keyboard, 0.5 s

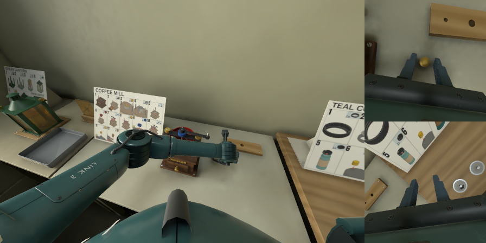R 548 304 149, 38 88 28, 60 0 -80, 33. L 200 530 351, 21 84 50, 92 1 -40, 37. Base. Head -2 41. Camera 557, 0 66 75, 100 0 0

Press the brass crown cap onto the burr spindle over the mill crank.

L> a1 f10 x37
